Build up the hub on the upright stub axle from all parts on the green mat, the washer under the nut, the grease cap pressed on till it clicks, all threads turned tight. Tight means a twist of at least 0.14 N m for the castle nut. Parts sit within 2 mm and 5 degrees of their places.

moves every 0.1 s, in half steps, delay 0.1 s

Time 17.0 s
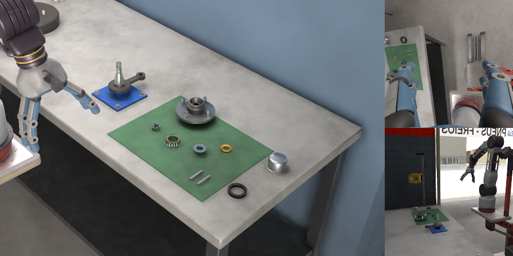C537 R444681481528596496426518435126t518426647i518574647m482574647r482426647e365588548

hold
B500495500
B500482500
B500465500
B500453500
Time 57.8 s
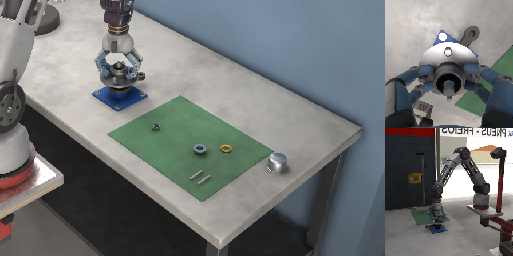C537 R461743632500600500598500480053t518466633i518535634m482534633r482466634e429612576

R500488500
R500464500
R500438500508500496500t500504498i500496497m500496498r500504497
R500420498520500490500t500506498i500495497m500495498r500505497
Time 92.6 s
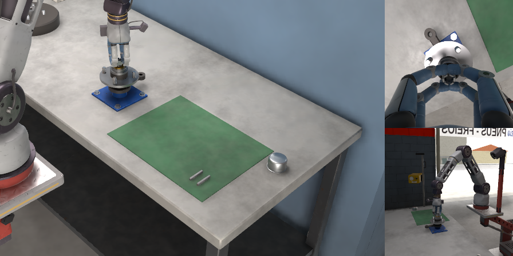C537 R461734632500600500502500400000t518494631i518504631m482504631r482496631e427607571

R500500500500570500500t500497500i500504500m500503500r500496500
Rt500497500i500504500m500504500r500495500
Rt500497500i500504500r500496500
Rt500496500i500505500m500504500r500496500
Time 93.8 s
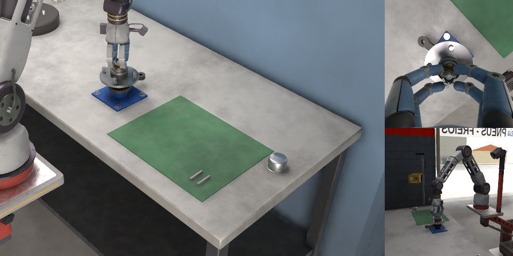C537 R461734632500600500512500401016t518484631i518516631m482516631r482484631e427607571

R500500500500386502500
R500500500500386502500
R502500500500386500500
R500500500500386500500
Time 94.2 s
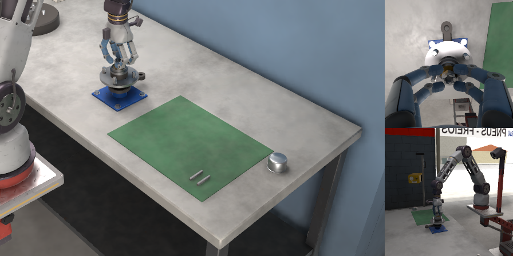C537 R461734632500600500581500441016t518484631i518516631m482516631r482484631e427608572

R500500500500386500500
R500500500500386500500
R500500500500386500500
R500500500500388502500
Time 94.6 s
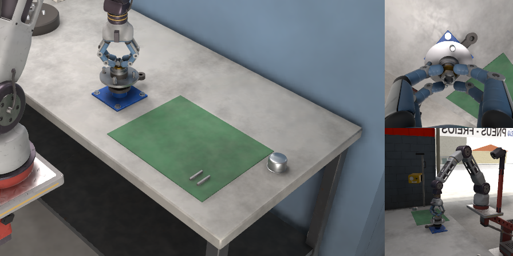C537 R461734632500600500598500519016t518484631i518516631m482516631r482484631e427607572

R500500500500388502500
R500500500500386500500
R500500500500386500500
R500500500500386500500
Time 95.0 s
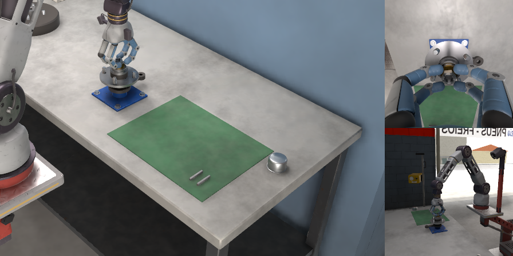C537 R461734632500600500553500585016t518484631i518516631m482516631r482484631e427607572

R500500500500386502500
R500500500500386502500
R500500500500386500500
R500500500500386500500
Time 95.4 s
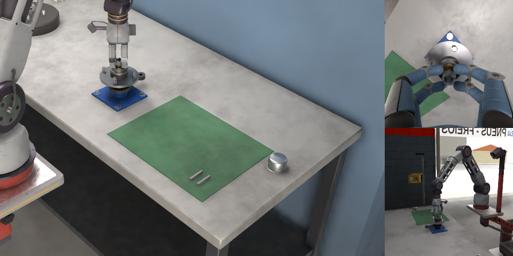C537 R461734632500600500475500597016t518484631i518516631m482516631r482484631e427608572

R500500500500386500500
R500502500500388500500
R500500500500386500500
R500500500500386502500
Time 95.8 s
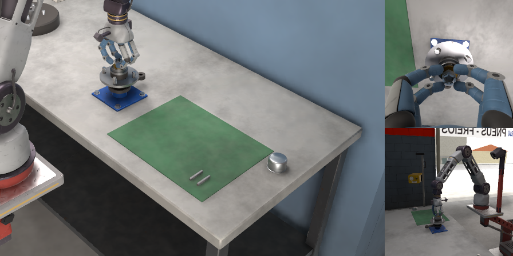C537 R461734632500600500412500548016t518484631i518516631m482516631r482484631e427608572

R500500500500386502500t500505500i500497500m500496500r500504500
R500500500500386500500t500506500i500495500m500494500r500505500
R500500500500410500500t500505500i500495500r500505500
R500500500500454500500t500504500i500495500m500494500r500505500
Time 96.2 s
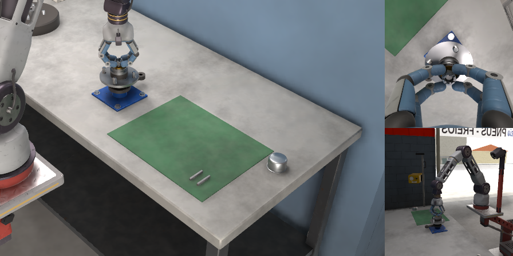C537 R461734632500600500404500474007t518489631i518512631m482511631r482488631e427608572

Rt500503500i500495500m500494500r500505500
Rt500503500i500495500m500494500r500505500
R500500500500526500500t500504500i500495500r500505500
R500500500500568500500t500502500i500499500m500498499r500501500
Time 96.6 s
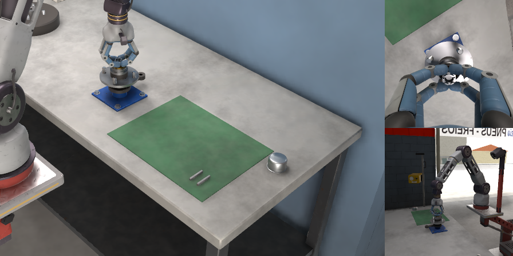C537 R461734632500600500403500474000t518493631i518507631m482507632r482493632e427608572

R500500500500602500500t500502497i500495496m500493495r500506496
R500500500500614500500t500505495i500490493m500488491r500511492
R500500500500614498500t500508494i500487491m500484489r500514490
R500500500500614498500m500485490
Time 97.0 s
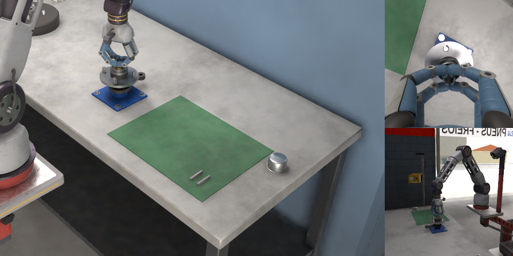C537 R461734632500600500412500548000t518493630i518504629m482506631r482495630e427608572

R500498502500614500500t500508495i500489493r500513492
R500498502500614500500m500485491
R500498502500614500500
R500500500500616500500t500509495i500488492r500514491
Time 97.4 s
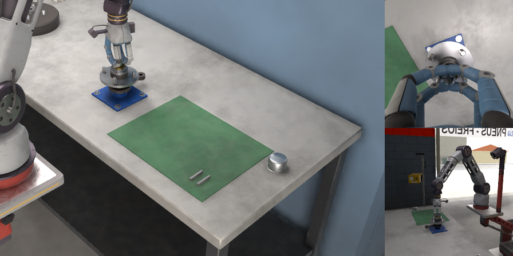C537 R461734632500600500475500597000t518493630i518503629m482504631r482495630e427608572

R502500500500616500500m500485490
R500500500500614500500
R500500502500614500500
R500500502500614500500
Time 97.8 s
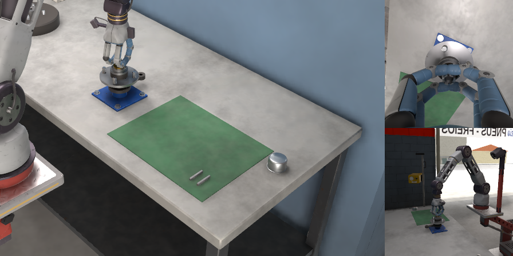C537 R461734632500600500546500589000t518494630i518503630m482504631r482495631e427608572

R500500500500614498500
R500500500500614498500
R500500500500614500500
R500500500500616500500
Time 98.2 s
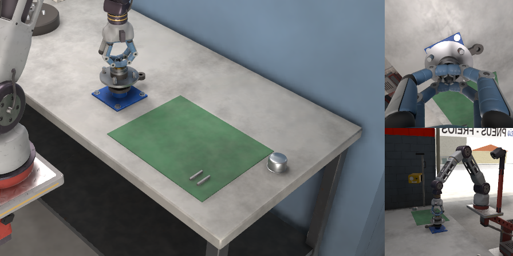C537 R461734632500600500598500517000t518494630i518503630m482504631r482495631e427608572

R500500500500616498500
R500500502500614498500
R500500502500614500500
R500500502500614500500
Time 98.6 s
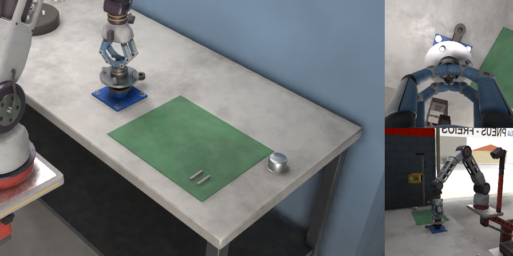C537 R461734632500600500580500439000t518495630i518503630m482504631r482495631e427608572

R500500502500614500500
R500500502500614498500
R500500500500614498500t500504497i500495496m500493495r500507495
R500500502500614500500t500499501i500502501m500501500r500499500
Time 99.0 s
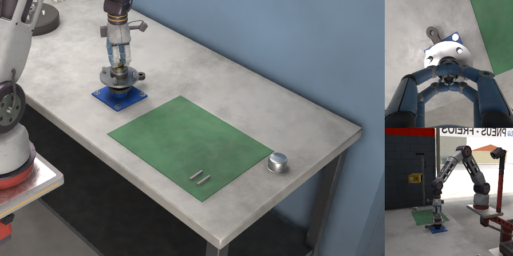C537 R461734632500600500510500401000t518495630i518503630m482504631r482495631e427608572

R500500502500590500500t500496501i500505501m500505500r500496500
R500500500498548500500t500492501i500509501m500508500r500492500
R500500500t500488501i500513501m500511499r500489500
Rt500492500i500511500m500509499r500492500
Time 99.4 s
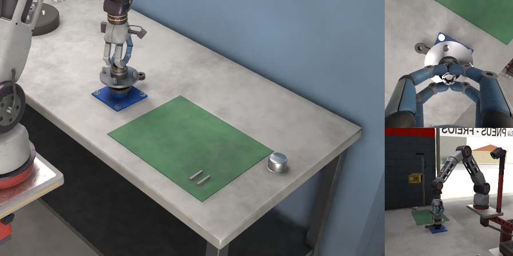C537 R461734632500600500469500405009t518486631i518512631m482512631r482488630e427608572

Rt500497500i500505500m500504500
R500500500500488500500i500501500
R500500500500450500500t500501500i500499500
R500500500500410500500
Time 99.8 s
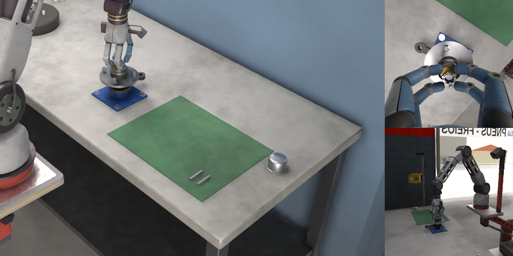C537 R461734632500600500483500401017t518483631i518517631m482516631r482484631e427608572

R500500500500388500500
R500500500500384502500
R500500500500386502500
R502500500500386502500
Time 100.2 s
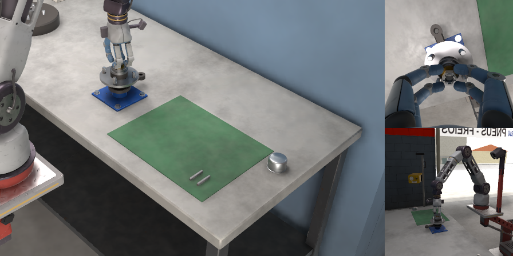C537 R461734632500600500560500420016t518484631i518516631m482516631r482484631e427608572

R500500500502386500500
R500500500502386500500
R500500500500386500500
R500500500500384500500
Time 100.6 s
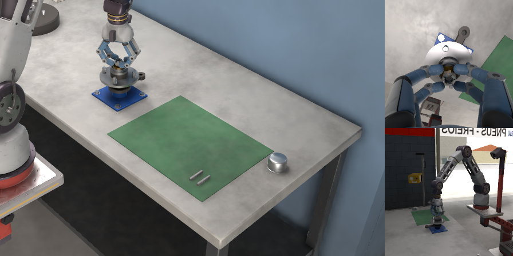C537 R461734632500600500599500489016t518484631i518516631m482516631r482484631e427608572

R500500500500384502500
R500500498500386502500
R500502500500386500500
R500500500500386500500
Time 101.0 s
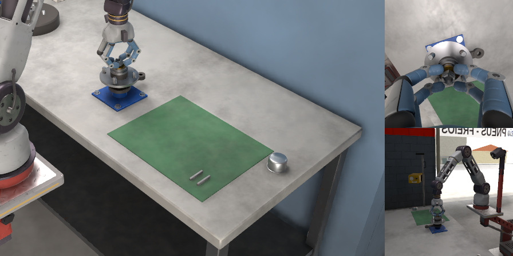C537 R461734632500600500582500558016t518484631i518516631m482516631r482484631e427608572

R500500500500386500500
R500500500500386500500
R500500500500384500500
R500500500500384502500
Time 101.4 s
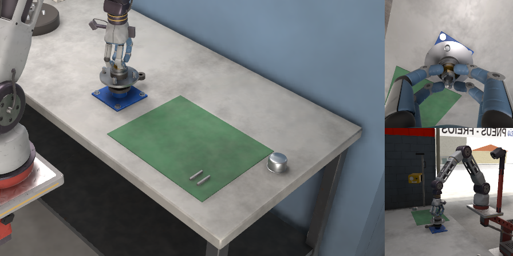C537 R461734632500600500503500600016t518484631i518516631m482516631r482484631e427608572

R500500500500386502500
R500500500500386500500
R500500500500386500500
R500500500500386500500
